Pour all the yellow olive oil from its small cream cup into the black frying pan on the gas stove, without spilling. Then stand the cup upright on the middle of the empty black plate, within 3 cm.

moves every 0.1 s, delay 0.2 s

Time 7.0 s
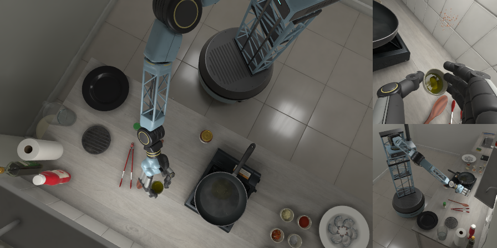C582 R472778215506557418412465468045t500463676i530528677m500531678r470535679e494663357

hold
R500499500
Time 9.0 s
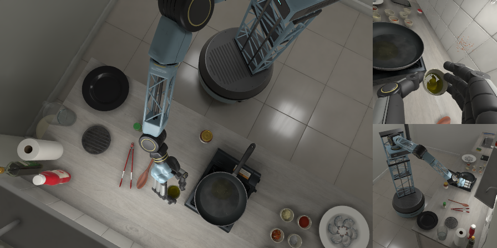C582 R497762212532557425427465442045t500463676i530528677m500531678r470535679e502647349

R552503491502485503500e527496475
R549505492503486505500
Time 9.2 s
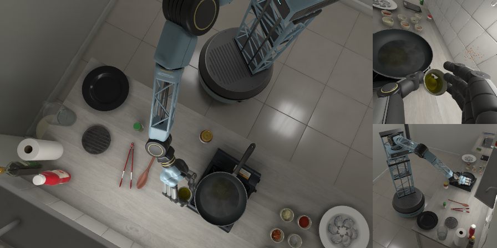C582 R508762210540558429434464434045t500463676i530528677m500531678r470535679e506647345

R547506492504487508500
R543507493505488510500
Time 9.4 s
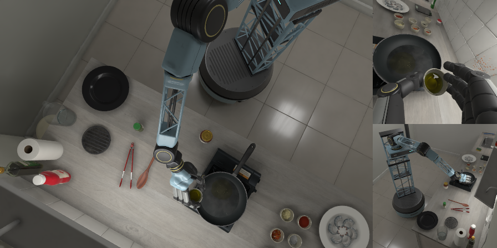C582 R519763208545561435443463426045t500463676i530528677m500531678r470535678e513645339

R537506493506490512500
R530506495506493514500
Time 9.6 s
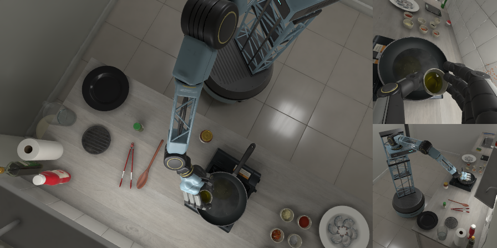C582 R529765207546567441453462420045t500463676i530528677m500531678r470535678e520644334

R520503497506496516500
R511501499506498517500
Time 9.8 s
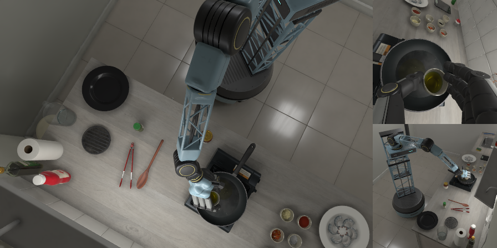C582 R536767206542574447462461416045t500463676i530528677m500531678r470535678e528640329

R505500499506499517500
R503501499506500517500
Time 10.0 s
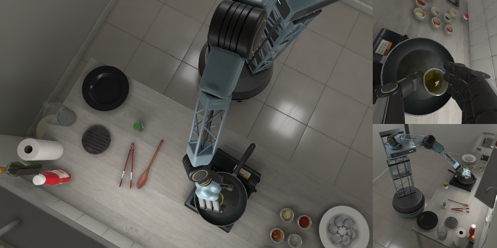C582 R538767206531582451470460414045t500463676i530528677m500531678r470535678e536635325

R502500499505500516500
R502500500505500516500
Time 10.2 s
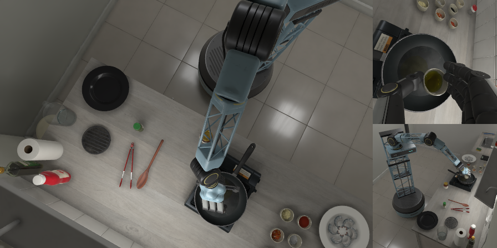C582 R539768205523586454473460412045t500463676i530528677m500531678r470535678e546632322

R502500500505500515500
R503500499504501514500
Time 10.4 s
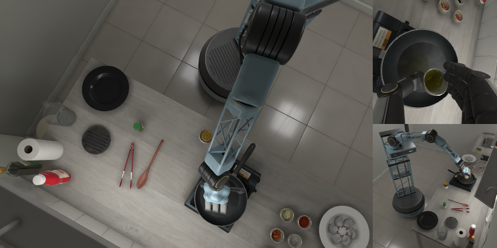C582 R539768205511590458480460411045t500463676i530528677m500531678r470535678e555629319

R502502500504501514500
R501502501505500514500
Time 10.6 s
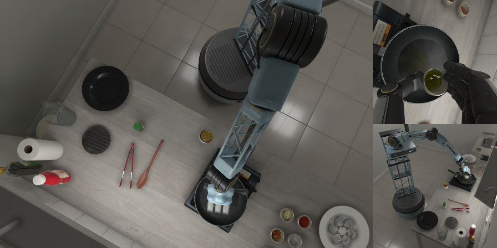C582 R539768205502592460483461410045t500463676i530528677m500531678r470535678e565629316

R502502500505500515500
R502501500504501515500
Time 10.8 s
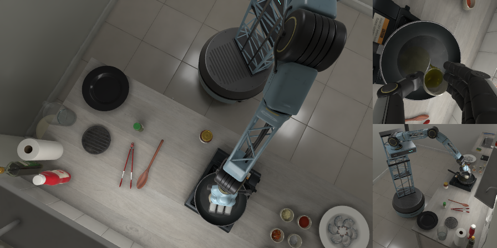C582 R539768205493593463487463408045t500463676i530528677m500531678r470535678e574630314

R502502500504501514500
R501502501504500514500
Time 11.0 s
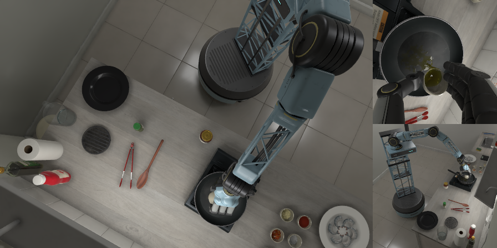C582 R540769205485593465490463407045t500463676i530528677m500531678r470535678e585632313

R501502500505500515500
R501503500505501515500
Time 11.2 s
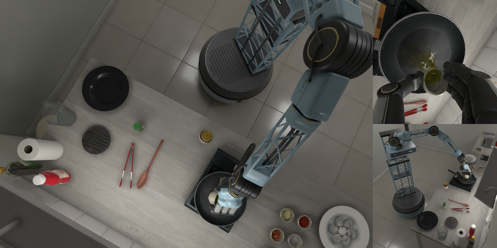C582 R540769205476592468494465406045t500463676i530528677m500531678r470535678e594635312

R502503500504501514500
R500503501504500514500
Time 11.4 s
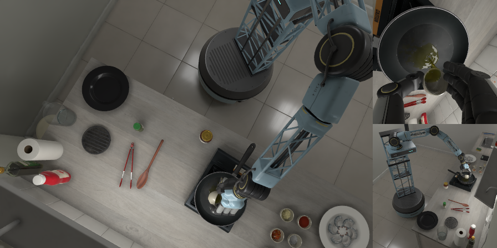C582 R540770205464589472498469405045t500463676i530528677m500531678r470535678e604641311

R500503502504500514500
R501503500504500515500
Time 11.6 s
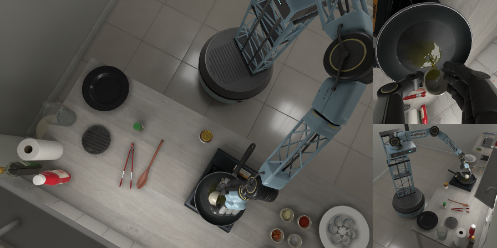C582 R540770205456586474501471404045t500463676i530528677m500531678r470535678e611647311

R501504500504501515500
R500504501505501514500e522541505
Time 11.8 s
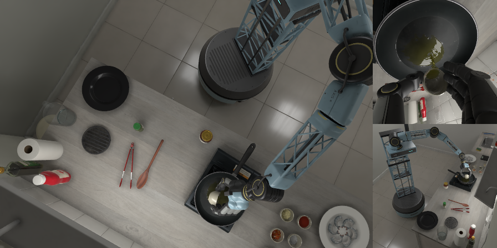C582 R540770205449583476503474404045t500463676i530528677m500531678r470535678e617654312

R500503501505500514500
R501503501504500514500
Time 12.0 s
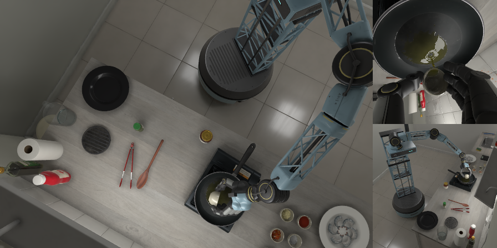C582 R540771205441578479505477403045t500463676i530528677m500531678r470535678e622662313

R500503501503500513500
R500503500503500512500
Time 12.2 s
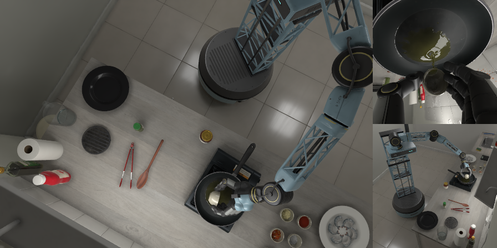C582 R540771205433572481507481402045t500463676i530528677m500531678r470535678e625670314

R499501500503500510500
R500501501502500507500
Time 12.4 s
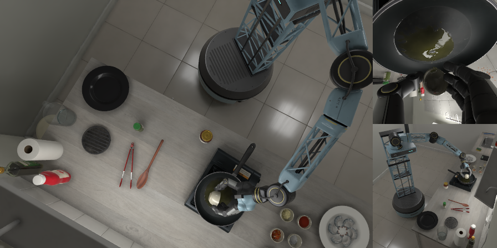C582 R540772205427566483509484402045t500463676i530528677m500531678r470535678e626676315

hold
hold
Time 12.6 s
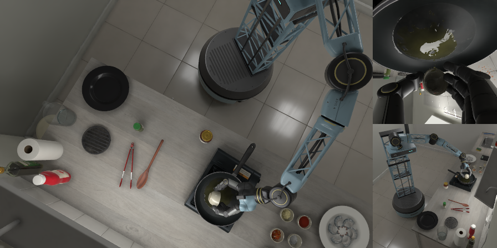C582 R540772205423562484510486401045t500463676i530528677m500531678r470535678e626680316

hold
hold
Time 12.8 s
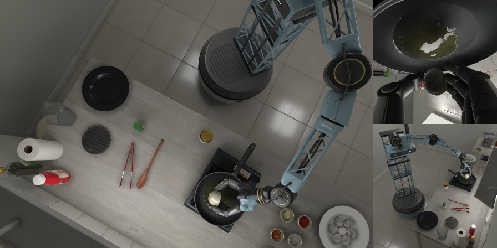C582 R540772205423562484510486401045t500463676i530528677m500531678r470535678e626681316

hold
hold
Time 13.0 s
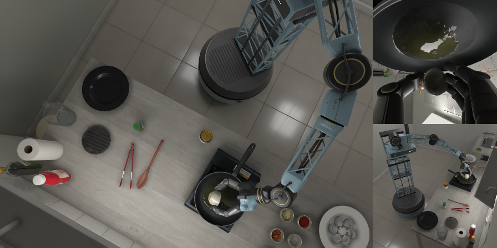C582 R540772205423562484510486401045t500463676i530528677m500531678r470535678e626681316

hold
hold
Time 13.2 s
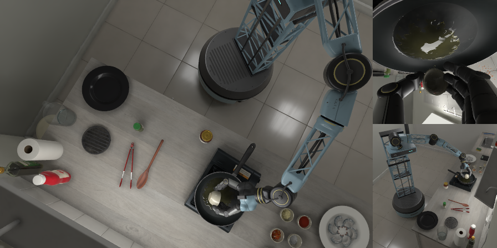C582 R540772205423562484510486401045t500463676i530528677m500531678r470535678e626681316

hold
hold
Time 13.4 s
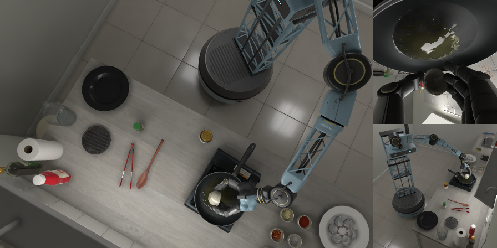C582 R540772205423562484510486401045t500463676i530528677m500531678r470535678e626681316

hold
hold
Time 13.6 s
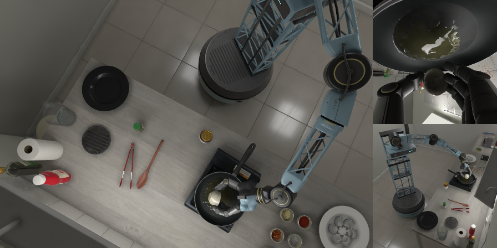C582 R540772205423562484510486401045t500463676i530528677m500531678r470535678e626681316

hold
hold
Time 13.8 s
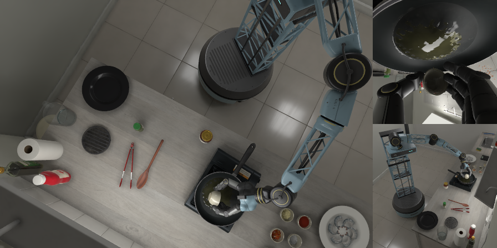C582 R540772205423562484510486401045t500463676i530528677m500531678r470535678e626681316

hold
hold
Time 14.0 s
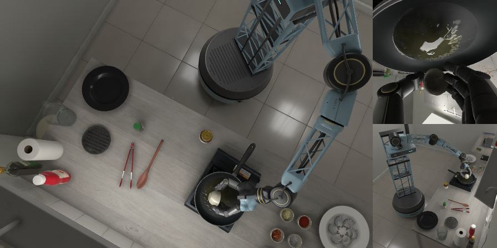C582 R540772205423562484510486401045t500463676i530528677m500531678r470535678e626681316

R500498500499500498500
R499497501499500495500
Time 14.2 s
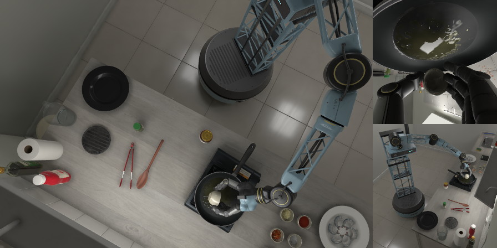C582 R540772205423562484510486401045t500463676i530528677m500531678r470535678e626681316

R498494502498500492500
R497492503496500489500
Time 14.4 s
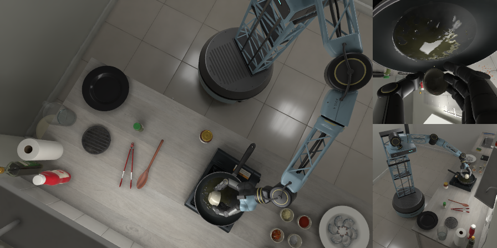C582 R540772205425564483509485402045t500463676i530528677m500531678r470535678e626678316

R497490503495500486500
R497488504495500483500
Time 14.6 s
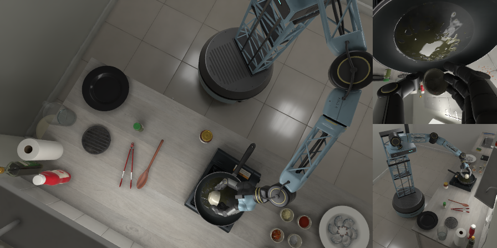C582 R539770205430569481508482402045t500463676i530528677m500531678r470535678e626671315

R496487504495500482500
R495487505494500481500
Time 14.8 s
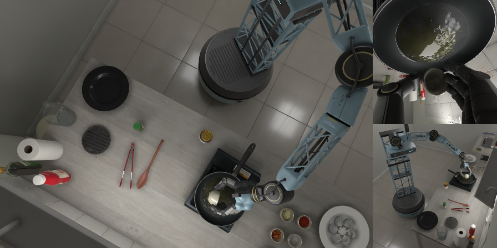C582 R539767206442578478505476403045t500463676i530528677m500531678r470535678e624660313

R492488507494501481500
R488488510494503481500
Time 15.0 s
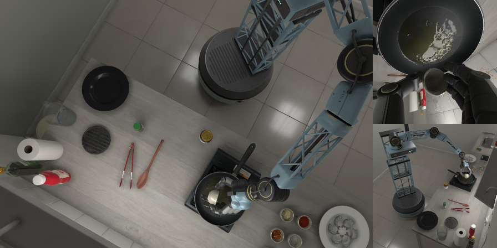C582 R538766207450583475502473404045t500463676i530528677m500531678r470535678e618648312

R481490516494506482500
R475492522494509484500
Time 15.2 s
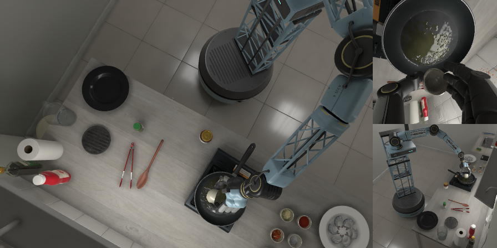C582 R535763209464589472494467406045t500463676i530528677m500531678r470535678e608637312

R470494527494511485500
R467495530494513486500e449468510
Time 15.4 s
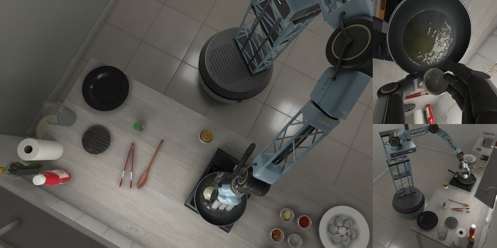C582 R531762213470591470486465407045t500463676i530528677m500531678r470535678e597628313

R465496531494514487500
R465497532494514488500
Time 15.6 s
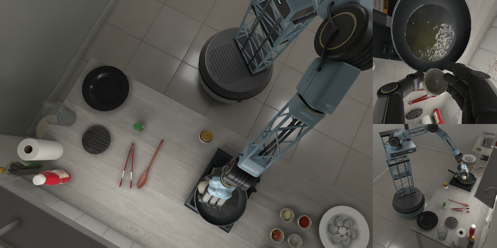C582 R524761219476592468474463411045t500463676i530528677m500531678r470535678e587621315

R467497530493512489500
R469497528493511490500e446480520
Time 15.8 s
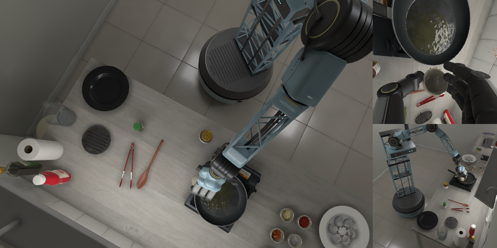C582 R515760227482592466459461418045t500463676i530528677m500531678r470535678e575615318

R472497526494511491500e450484521
R476498523494510492500e449486524
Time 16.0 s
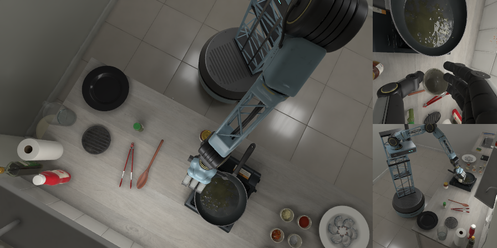C582 R509760233485591462449460424045t500463676i530528677m500531678r470535678e563610323

R476498522494509493500
R477498521494508494500
